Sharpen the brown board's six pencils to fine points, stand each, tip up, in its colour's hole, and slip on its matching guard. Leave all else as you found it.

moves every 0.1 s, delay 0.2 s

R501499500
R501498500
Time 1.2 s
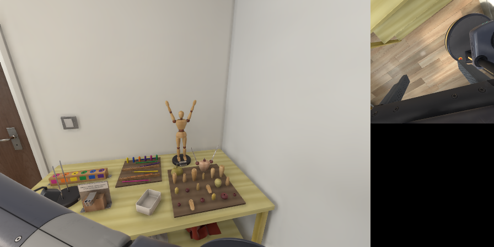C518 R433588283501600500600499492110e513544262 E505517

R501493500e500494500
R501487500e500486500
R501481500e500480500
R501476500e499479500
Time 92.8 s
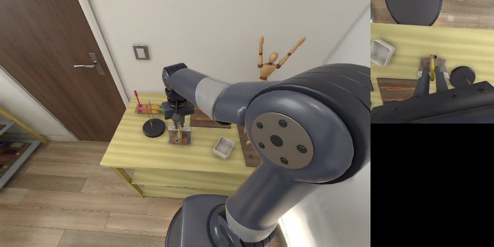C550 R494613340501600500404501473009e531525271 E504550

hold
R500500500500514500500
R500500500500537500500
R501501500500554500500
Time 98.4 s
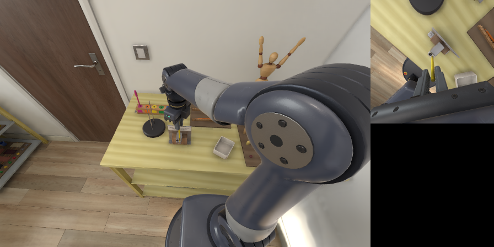C550 R494614340501600500533500594014e531525271 E504550

R500500499500441500500
R501499499500440500500
R501499500500440500500
R501499500500441500500
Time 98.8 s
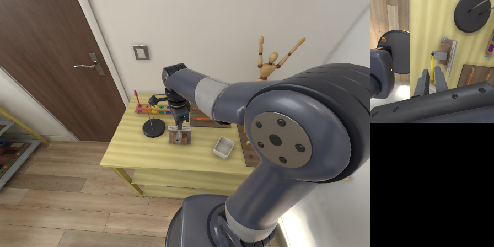C550 R494614340501600500446501584014e531525271 E504550

R501500500500441500500
R501499499501441500500
R501499499501448500486
R501499499500469500500
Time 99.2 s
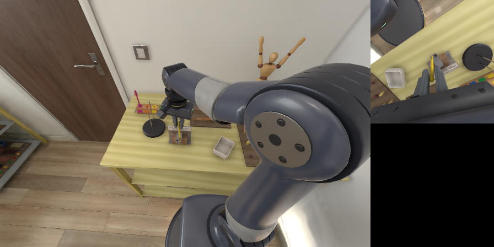C550 R494614340501600499401501511014e531525271 E504550

R501500500
hold
R500500500500507500500
R500501500500530500500
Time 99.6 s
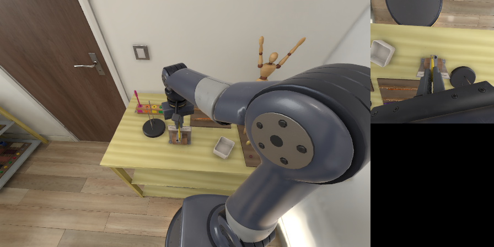C550 R494613340501600500404501473006e531525271 E504550

R501501500500550501500
R501501500500558501500
R501501499500561500500
R500501499500561500500
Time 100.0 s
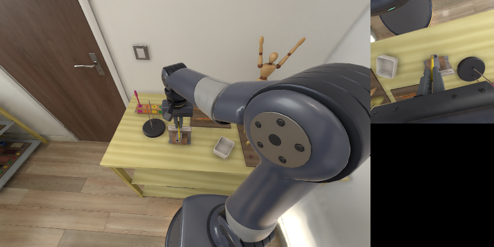C550 R494613340501600500406501534006e531525271 E504550

R500501499500561500500
R501501500500560501500
R501501500500560501500
R501501500500560500500
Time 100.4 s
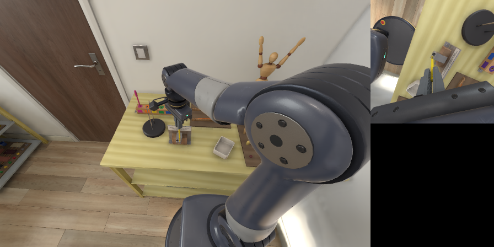C550 R494613340501600500458500591006e531525271 E504550

R500501500500560500500
R501501500500561500500
R501501499500560500500
R501501499500561500500
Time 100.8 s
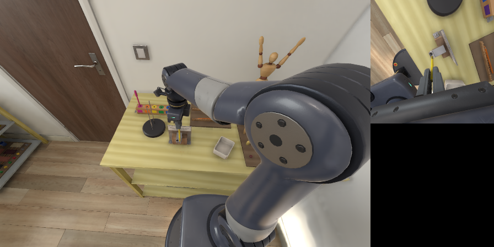C550 R494613340501600500545500589006e531525271 E504550

R501501499500560500500
R501501500500560501500
R501501500500561501500
R501501499500560500500
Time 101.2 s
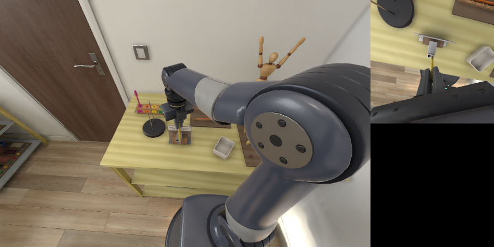C550 R494613340501600500598499520006e531525271 E504550

R500501499500560500500
R501502499500559501500
R501501500500561501500
R501502500500561500500
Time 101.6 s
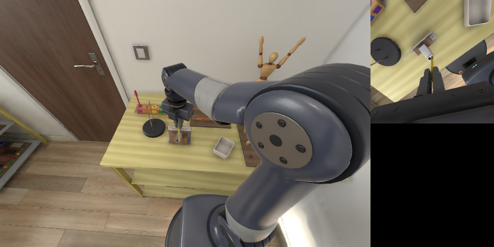C550 R494614340501600500577499436006e531525271 E504550

R500502500500561500500
R501502499500560501500
R501502499500561501500
R501502499500560500500
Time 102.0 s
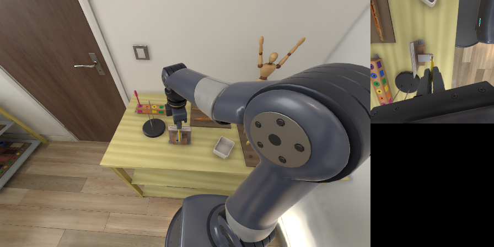C550 R494614340501600500497500400006e531525271 E504550

R500502500500553500500
R500501500500530500500
hold
R501501499
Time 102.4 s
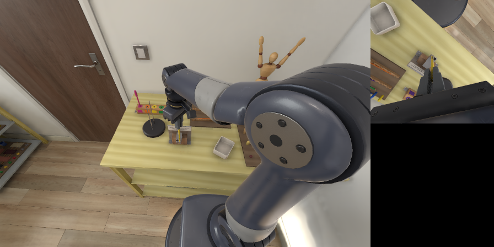C550 R494614340501600500427501432006e531525271 E504550

hold
R501501499500500501510
R501501500500500500508
R501501500500500500500
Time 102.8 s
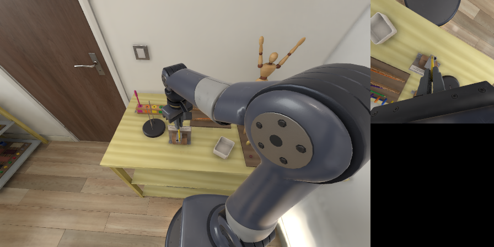C550 R494614340501600500424501435008e531525271 E504550

hold
R501499499500497500500
R501499499500478500500
R501498500500455500500
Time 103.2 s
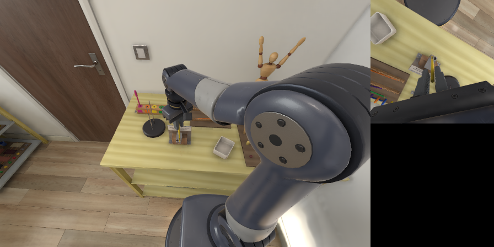C550 R494614340501600500426501433014e531525271 E504550

R501499500500443500500
R501499500500440500500
R501499499500441500500
R501499499500440500500
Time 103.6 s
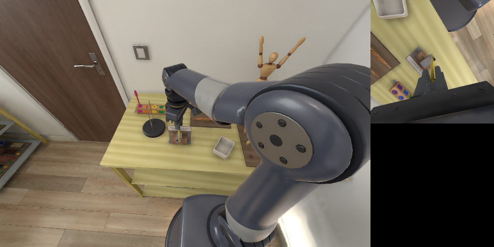C550 R494614340501600500482500402014e531525271 E504550

R500500500500441500500
R500500500500440500500
R501500500500440500500
R501499499500441500500
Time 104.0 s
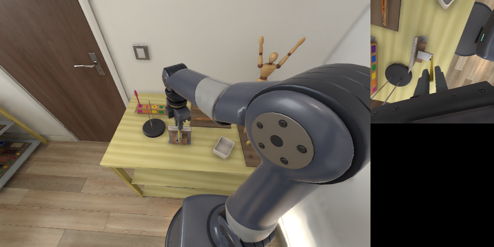C550 R494614340501600500566499425014e531525271 E504550

R501499500500439500500
R501499500500440500500
R501500500500440500500
R501500499500441500500
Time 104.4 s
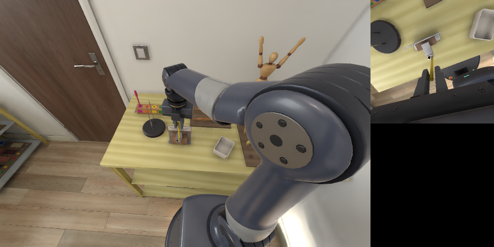C550 R494614340501600500600499505014e531525271 E504550

R501499499501441500500
R501499500501440500500
R500500500500440499500
R500500500500441499500
